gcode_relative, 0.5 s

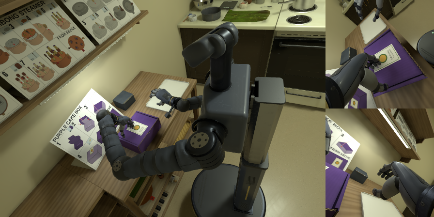R 469 -202 158, 71 -28 -64, 59 -23 77, 45, tips 15 17 124, 21 77 126, 4 77 125, -13 77 122, -28 80 109. L 574 26 110, 3 15 -99, 12 98 15, 67, tips 15 -7 125, 21 -87 126, 2 -91 125, -12 -87 122, -27 -89 109. Base. Camera -16 562 950, 36 -62 -70, -93 -31 -20

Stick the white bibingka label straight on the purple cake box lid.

T2 G91 G1 X-63.9 Y15.4 Z4.3 A0.0 B0.0 C0.0 S65.2
T2 M100 (middle) 1.5 3.4 0.3
